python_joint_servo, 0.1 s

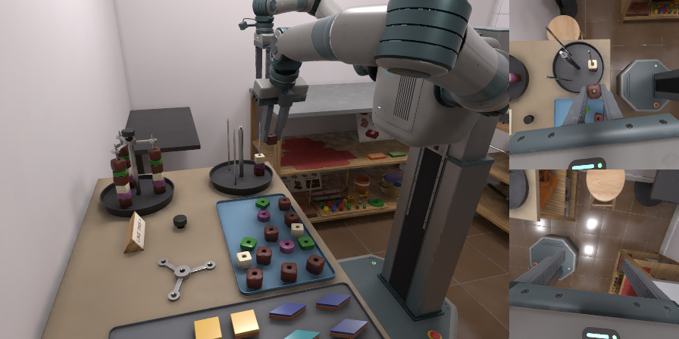R joints -6 114 17 124 -64 85 -142, 408 -444 237, 0 0 -100, 0 -100 0, 128. L joints 111 30 -101 117 -75 62 2, 515 13 174, 4 -32 -95, -99 -14 0, 30. Torso joints 678. Base. Camera 775 837 496, -23 -87 -44, -97 25 1
right.servo_j([-0.107, 1.994, 0.302, 2.165, -1.122, 1.480, -2.481])
right.gripper.move(0.128)
left.servo_j([1.929, 0.524, -1.771, 2.046, -1.317, 1.089, 0.041])
left.gripper.move(0.030)
torso.move(0.678)
base.move(0.000, 0.000, 0.000)

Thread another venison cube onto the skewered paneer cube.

right.servo_j([-0.107, 1.993, 0.301, 2.164, -1.122, 1.480, -2.482])
left.servo_j([1.985, 0.417, -1.730, 1.946, -1.231, 1.118, 0.056])
left.gripper.move(0.027)
